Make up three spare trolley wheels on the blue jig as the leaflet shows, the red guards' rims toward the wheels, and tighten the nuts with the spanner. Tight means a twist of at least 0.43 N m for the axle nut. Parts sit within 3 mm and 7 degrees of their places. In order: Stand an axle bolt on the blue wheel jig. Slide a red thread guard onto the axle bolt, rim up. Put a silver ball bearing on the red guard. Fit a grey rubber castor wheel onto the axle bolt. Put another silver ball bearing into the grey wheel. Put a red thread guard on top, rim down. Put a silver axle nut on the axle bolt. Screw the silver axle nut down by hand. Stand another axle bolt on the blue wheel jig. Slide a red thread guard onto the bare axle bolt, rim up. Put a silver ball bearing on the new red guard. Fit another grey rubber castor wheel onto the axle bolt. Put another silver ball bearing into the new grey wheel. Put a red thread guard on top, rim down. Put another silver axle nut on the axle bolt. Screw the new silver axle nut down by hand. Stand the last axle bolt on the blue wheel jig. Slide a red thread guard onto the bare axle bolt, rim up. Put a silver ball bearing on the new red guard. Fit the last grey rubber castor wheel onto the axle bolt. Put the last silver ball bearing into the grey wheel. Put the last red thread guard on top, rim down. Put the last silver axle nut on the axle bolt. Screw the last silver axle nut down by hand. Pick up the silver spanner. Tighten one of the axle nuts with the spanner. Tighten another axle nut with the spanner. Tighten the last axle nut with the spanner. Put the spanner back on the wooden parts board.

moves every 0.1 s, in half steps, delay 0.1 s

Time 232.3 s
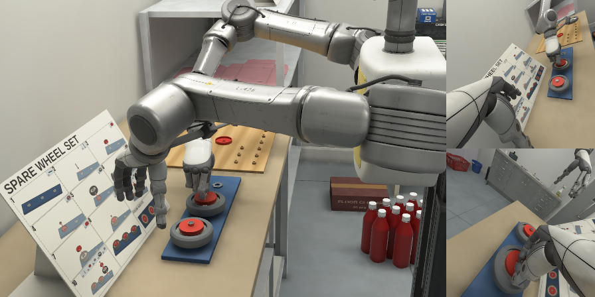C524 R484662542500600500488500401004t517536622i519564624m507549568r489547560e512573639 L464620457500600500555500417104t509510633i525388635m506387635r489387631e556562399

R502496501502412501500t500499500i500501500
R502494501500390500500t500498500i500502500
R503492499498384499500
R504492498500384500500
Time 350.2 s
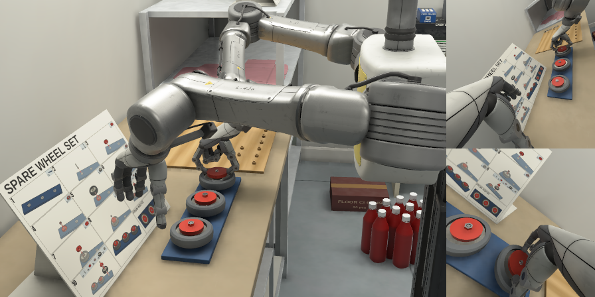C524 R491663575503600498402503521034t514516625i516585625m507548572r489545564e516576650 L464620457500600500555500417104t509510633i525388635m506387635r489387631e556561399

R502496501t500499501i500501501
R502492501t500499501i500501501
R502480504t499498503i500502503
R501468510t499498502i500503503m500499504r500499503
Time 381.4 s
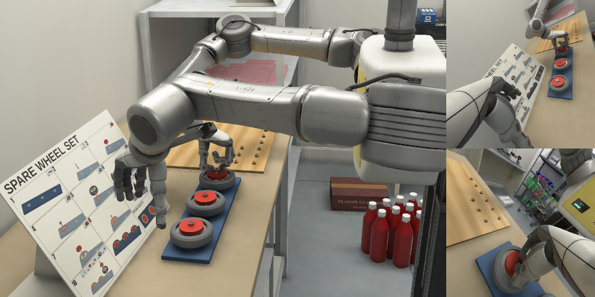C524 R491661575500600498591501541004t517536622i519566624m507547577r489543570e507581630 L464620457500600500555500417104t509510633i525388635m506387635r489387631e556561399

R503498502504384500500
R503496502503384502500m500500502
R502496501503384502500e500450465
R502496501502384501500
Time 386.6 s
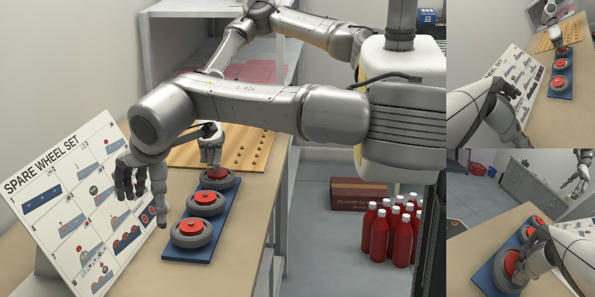C524 R491660575500600500486500401000t518540623i520562624m507548568r489546560e530571667 L465619457500600501555500417104t509510633i525388635m506387635r489387631e556561399

hold
hold
hold
R503502502501498503500t501507497i500493497
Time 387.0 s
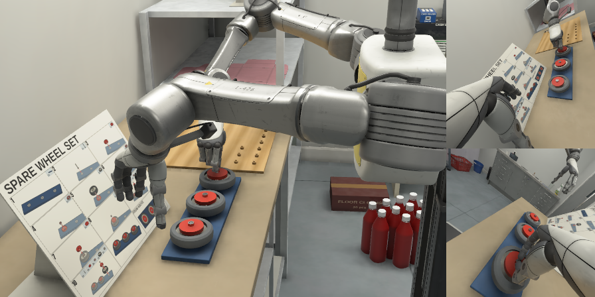C524 R491660575501600500483500401000t518540623i520562624m507548568r489546560e530571667 L464620458500600500555500417104t509510633i525388635m506387635r489387631e556561399

Rt500502499i500498499
R503502502500496500500t500499500i501500500
R503502502500486500500i501501500
R502502501500450500500t500499500i500502500
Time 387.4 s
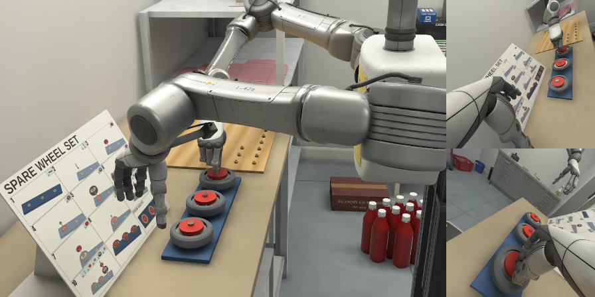C524 R491660575500600500487500401000t518539623i520563624m507548568r489546560e530572667 L464620457500600500555500417104t509510633i525388635m506387635r489387631e556561399

R502502501500412500500t500498500
R502500501500390500500t499496500i499504500
R500498500500384500500i500504500
R501498498501382498500i500503500
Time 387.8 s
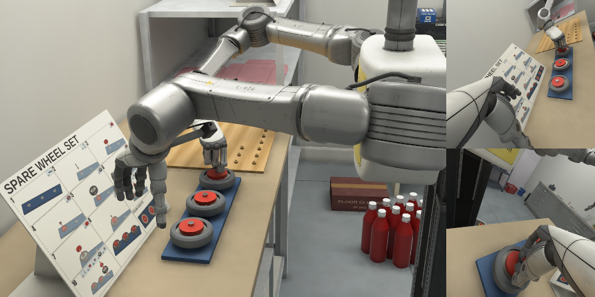C524 R491661575499600499554500416006t517536623i519567624m507548568r489546560e522584660 L464620458500600500555500417104t509510633i525388635m506387635r489387631e556561399

R504498498503384499500i500499500m500499504r500499504
R504496498502384501500m500499506r500499506e444494397
R503496499502384501500m500500506r500499507
R502498501503384499500t500501500m500500507r500499506
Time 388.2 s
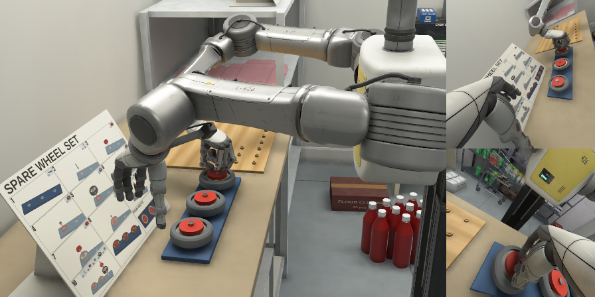C524 R491661575499600498598500482006t517535623i519566624m507547573r489545566e511584642 L464620457500600500555500417104t509510633i525388635m506387635r489387631e556561399

R502498501504384500500i499500500m500500506r500499505
R502498501503384502500r500499503
R504498500503384502500m499500502
R504498500503384502500e490458437
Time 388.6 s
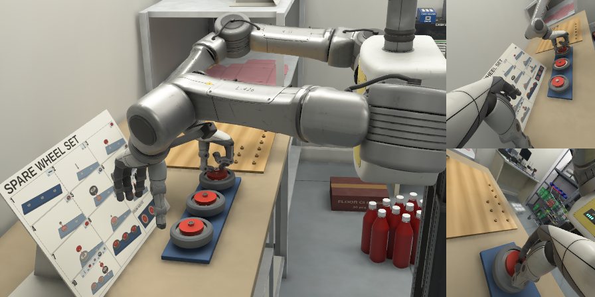C524 R492661575500600498581501559005t517536623i518566624m507547579r489543571e506580627 L464620457500600500555500417104t509510633i525388635m506387635r489387631e556561399

R503496502503384502500m500500501
R502496501503384502500
R502498501502382501500
R502496501502382501500
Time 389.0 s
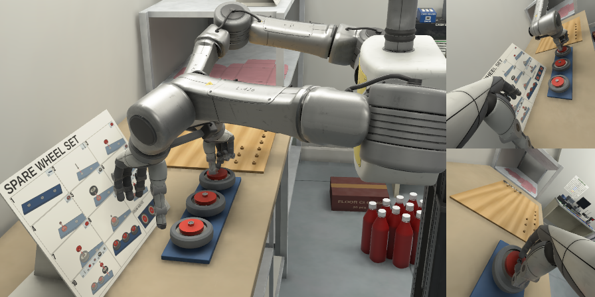C524 R492661575500600499512501599005t517536623i518566624m507547580r489543571e506571621 L464620457500600500555500417104t509510633i525388635m506387635r489387631e556561399

R502496504502384501500
R502496504501386503500
R503496502501384503500e521452534
R503496502499384502500
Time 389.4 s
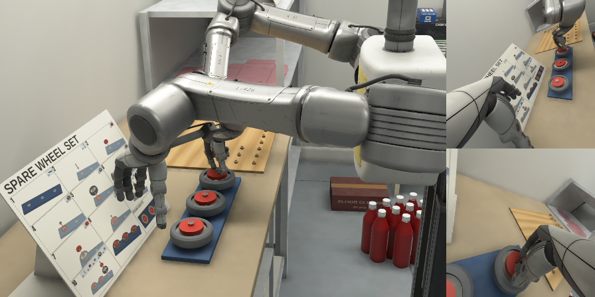C524 R492661575500600500436500577005t517536623i518566624m507547580r489543571e510561625 L464619457500600500555500417104t509510633i525388635m506387635r489387631e556561399

R503498502500384500500
R501498503499384502500e542464577
R501496503499384502500
R503496502497384501500
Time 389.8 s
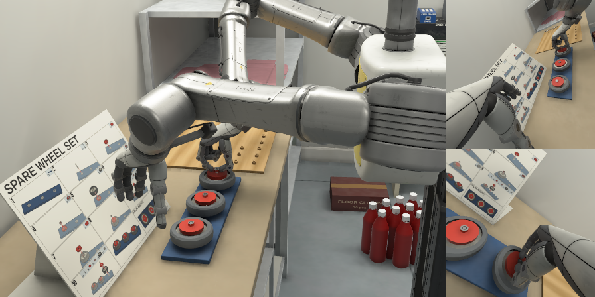C524 R491661575501600501400501506005t517536623i518566624m507547580r489543571e518554639 L464620458500600501555500417104t509510633i525388635m506387635r489387631e556561399

R503496502497392501500e549468565
R502496504497430501500
R501494503497472501500
hold
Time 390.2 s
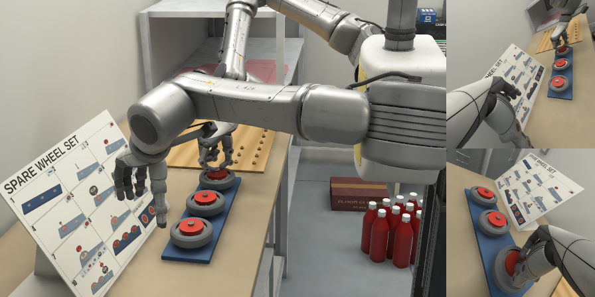C524 R492661575500600501410500456005t517536623i518566624m507547580r489543571e524549647 L464619458500600500555500417104t509510633i525388635m506387635r489387631e556561399

R502498501
Rt500503500i500497500
R503500502t501506500i501494500
R503500502500502500500t501506500
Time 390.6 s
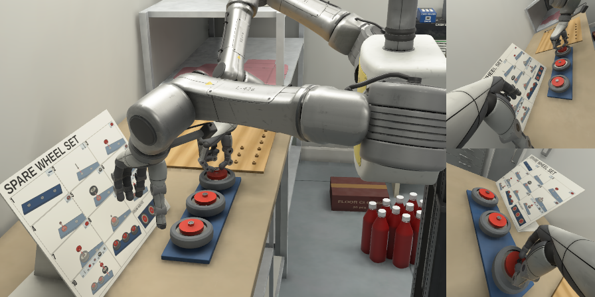C524 R492661575500600500410500456001t518538623i519564624m507547580r489543571e525549648 L464620458500600500555500417104t509510633i525388635m506387635r489387631e556561399

R502500501500504500500t501506499
R503500499500512500500t500503499i500496498
R503500499500548500500t501505497i501493496m500500498r500500498
R503502502500588500500t500505498m500500496r500500497e459534456
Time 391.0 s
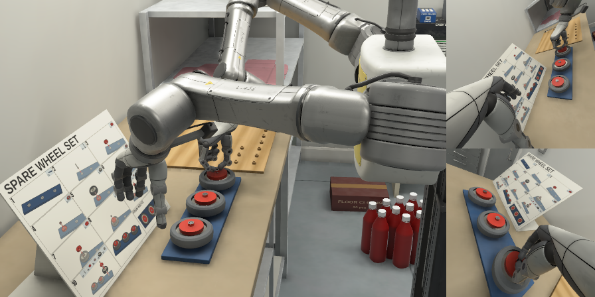C524 R492660575501600500405500469000t518540623i519563624m507547579r489543570e523551647 L465619458500600500555500417104t509510633i525388635m506387635r489387631e556561399

R502502501500610500500i501494497r500500497
R503500499502616501500t501506498m500500497r500500497
R503500499502616501500t500507498i501493497m500500497r500500497e451536411
R503502499502618501500t501508497m500500497r500500497
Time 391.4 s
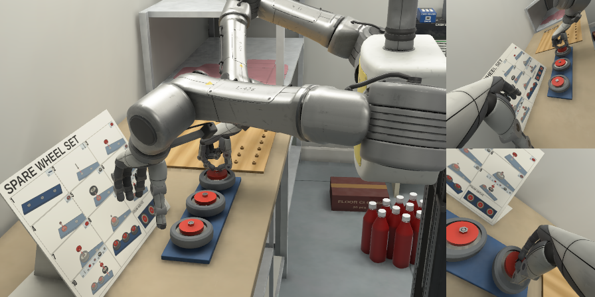C524 R492660575500600499411501546000t518540623i519562624m507547575r489543566e513558633 L464620457500600500555500417104t509510633i525388635m506387635r489387631e556561399

R503502499503616499500t501509497i502492496m500500497r500501497
R503502499503616499500t501509497m500500497r500501497
R502502501501616498500
R502502501501616498500t501508497m500500497r500501498
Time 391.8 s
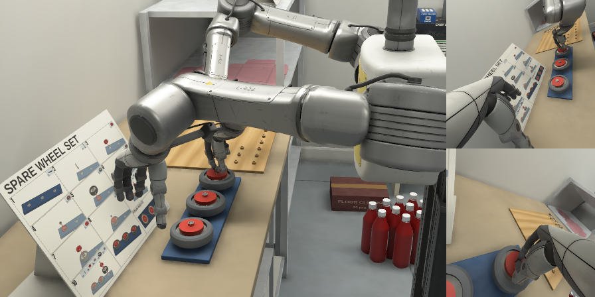C524 R492660575500600499473501596000t518540623i519563624m507547571r489544562e507567623 L464620457500600500555500417104t509510633i525388635m506387635r489387631e556561399

R502502501501616498500e487542483
R502502501501616498500e492524486
R502502501500618500500t501508497m500502499r500501499
R501502503500618500500e500534526
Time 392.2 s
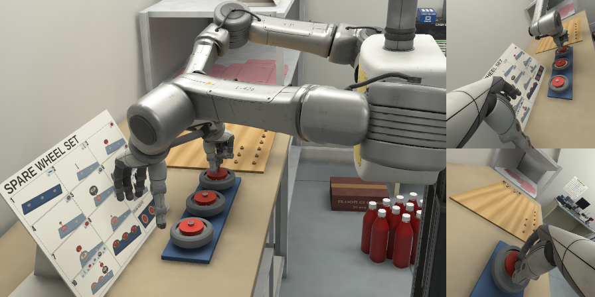C524 R492660575500600500552500586000t518540622i520563624m507548568r489546561e506573621 L464620457500600500555500417104t509510633i525388635m506387635r489387631e556561399

R500502504500616500500
R501502503500616500500
R501502503498616499500
R501502503497618501500
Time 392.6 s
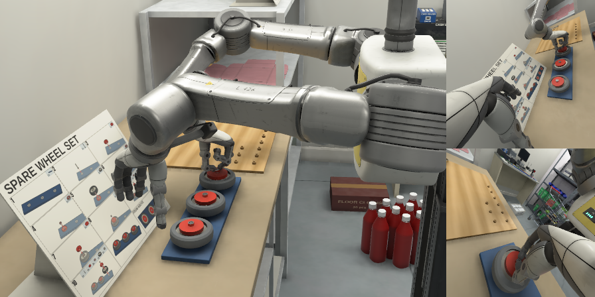C524 R491661575500600501598500521000t518540622i520563624m507549568r489546560e508580632 L464620457500600500555500417104t509510633i525388635m506387635r489387631e556561399

R502502504497618501500
R502502504498616499500
R501502506498616499500
R502502504497618501500
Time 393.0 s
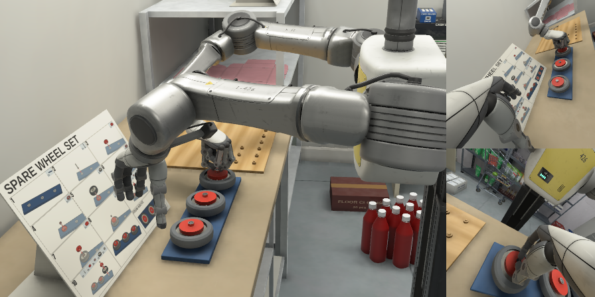C524 R491661575500600501583501444000t518540622i520562624m507549568r489546560e515583650 L464620458500600500555500417104t509510633i525388635m506387635r489387631e556561399

R502502504497618501500
R502502504497616501500
R502502504497616501500
R505500503496610502500
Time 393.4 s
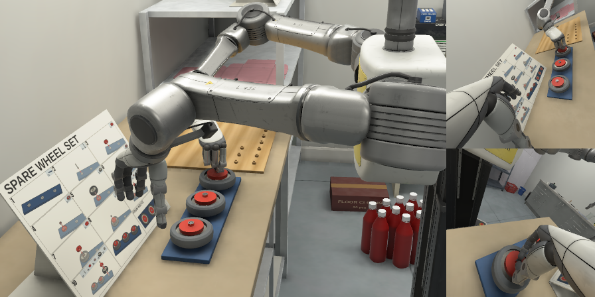C524 R491661575500600502515502401000t518540622i520562624m507549568r489546560e527578665 L465619458500600500555500417104t509510633i525388635m506387635r489387631e556561399

R505500503494572501500
R503500502
hold
hold
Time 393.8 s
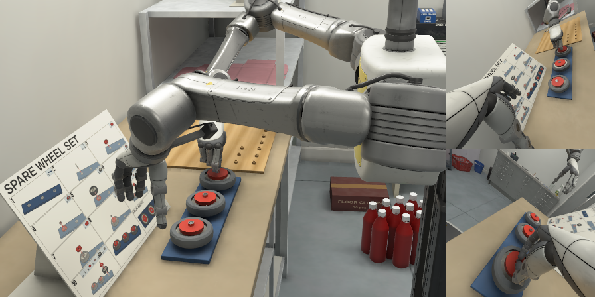C524 R491661575500600499483499401000t518540622i520562624m507549568r489546560e530571667 L464620457500600500555500417104t509510633i525388635m506387635r489387631e556561399

hold
hold
Rt501507498i500494497
Rt500502499i500498499
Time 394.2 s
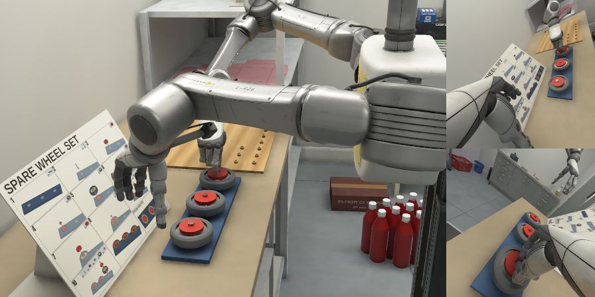C524 R491661575500600499484499401000t518540622i519562624m507549568r489546560e530571667 L464619458500600500555500417104t509510633i525388635m506387635r489387631e556561399

R502500501502496501500t500499500i501500500
R502500501502486501500i501501500
R502500501500450500500t500499500i500502500
R503502502500412500500t500498500
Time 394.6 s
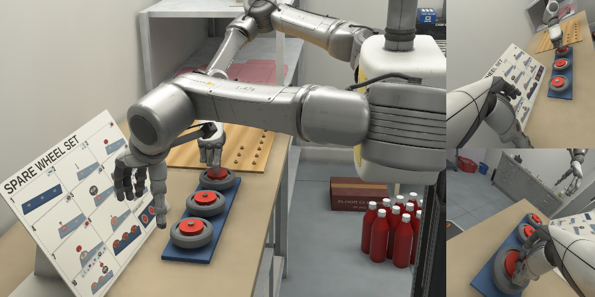C524 R491661575500600500498500400001t518539622i520564624m507549568r489546560e529575667 L465619457500600500555500417104t509510633i525388635m506387635r489387631e556561399

R502500501500390500500t499497500i499503500
R500498500500386500500i500502500
R501498498501384498500
R503498499503384499500m500499505r500498505
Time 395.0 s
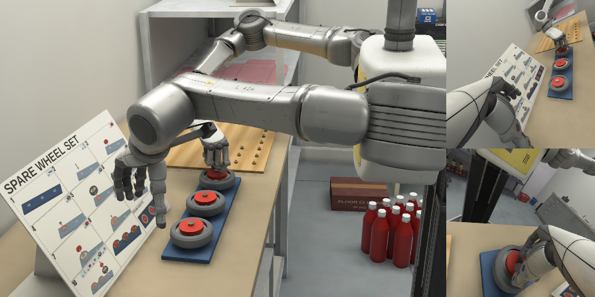C524 R491661575500600499570500428005t517536622i519566624m507549568r489546560e519585656 L464620458500600500555500417104t509510633i525388635m506387635r489387631e556561399

R503498499502382501500i499500500m500499506r500499506
R503498499502384501500m500500506r500499506e452488400
R503498499504384500500m499500506r500499506
R503496499504384500500m499499505
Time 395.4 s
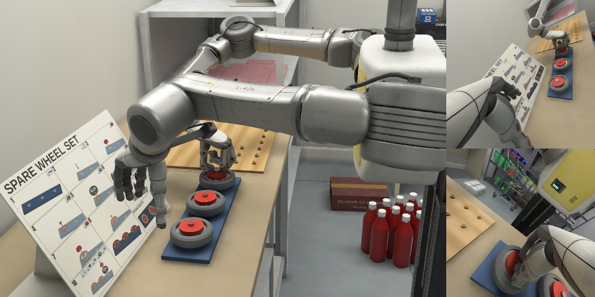C524 R491661575500600498600500502005t517536622i519566624m507548576r489544568e509584638 L464619457500600500555500417104t509510633i525388635m506387635r489387631e556560399

R503498499504384500500m500500502
R502498501503384502500m500500502r500500501
R502498501503384502500m500500502
R503496502502384501500e496454450
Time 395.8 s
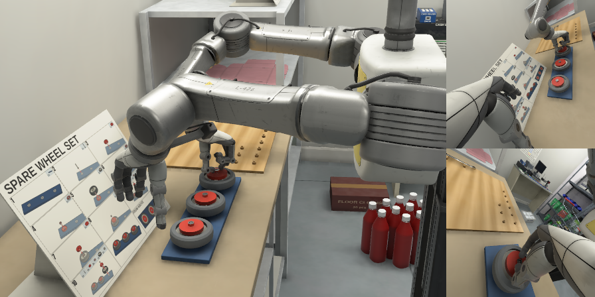C524 R492661575500600499567501574005t517536622i519566624m507547579r489544571e506578625 L464620457500600500555500417104t509510633i525388635m506387635r489387631e556561399

R503496502502384501500
R503496502501384503500
R502498501501384503500
R502498501501384503500
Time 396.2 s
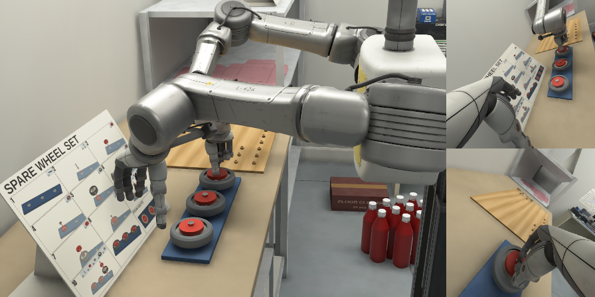C524 R492661575501600499492501600005t517536622i519566624m507547580r489544571e507568621 L464620457500600500555500417104t509510633i525388635m506387635r489387631e556561399

R502498501502384501500
R501496503501384503500
R502496504501384503500e528452550
R503496502499384502500
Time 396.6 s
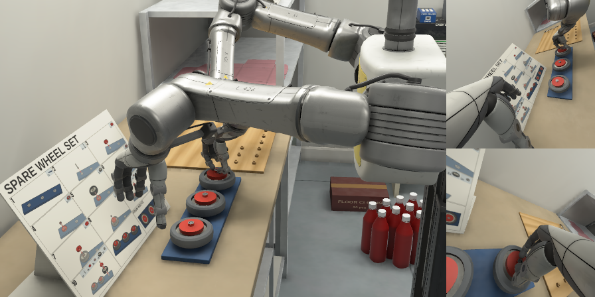C524 R491661575500600500422500562005t517536622i519566624m507547580r489544571e511559628 L464620457500600501555500417104t509510633i525388635m506387635r489387631e556561399

R503496502499384502500
R502496504499386502500e548468586
R502498504497386501500
R503496502497392501500e548466563
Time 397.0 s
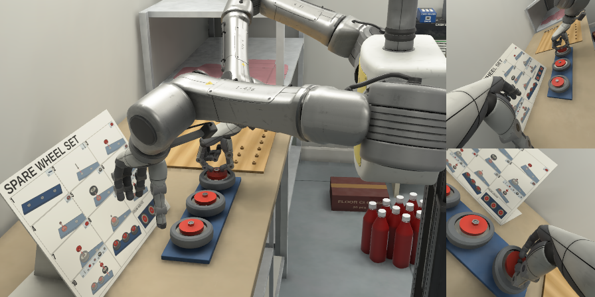C524 R492661575500600501401501486005t517536622i519566624m507547580r489544571e520553643 L464619458500600500555500417104t509510633i525388635m506387635r489387631e556561399

R502496504497428501500
hold
R502498501
hold
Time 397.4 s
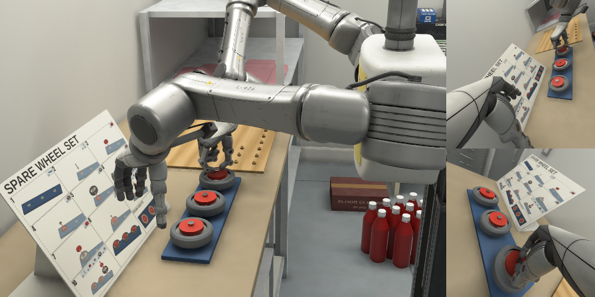C524 R492661575500600500410500456005t517536622i519566624m507547580r489544571e524549647 L464620457500600500555500417104t509510633i525388635m506387635r489387631e556561399

Rt500502500i500498500
Rt501505500i501495500
R502498501500502500500t501505500
R502498501500504500500t501505500i500495500
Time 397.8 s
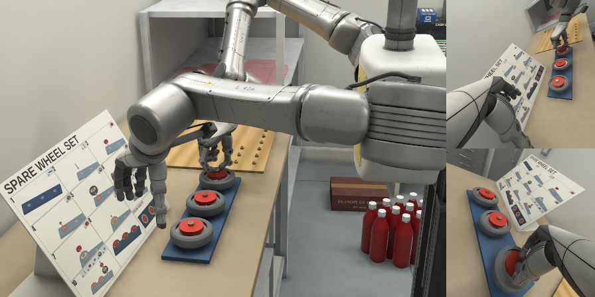C524 R492661575500600500410500456000t518539623i519563624m507547580r489544571e524549648 L464619458500600500555500417104t509510633i525388635m506387635r489387631e556561399

R503498499500512500500t500501499i500498499
R503500499500548500500t500504498i500495497m500500499r500500499
R502502501500588500500t501505498i501495497m500500497r500500497e460536459
R502500501500610500500t501506498i501494497m500500496
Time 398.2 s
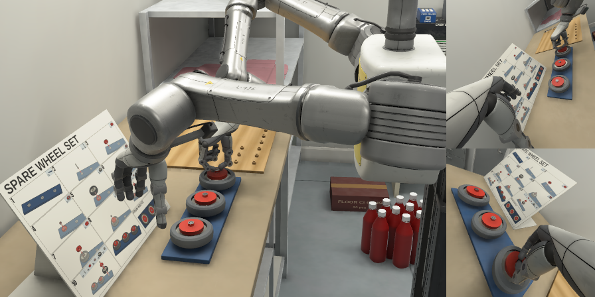C524 R492661575501600499401501487000t518540622i519563624m507547579r489544570e521553645 L465619458500600500555500417104t509510633i525388635m506387635r489387631e556561399

R503500499502616501500t500507498r500500497
R503500499502618501500t501508498i501493497m500500497r500500497e451538408
R504500500502618501500t500509497i501492496m500500497r500500497
R503502499503616499500
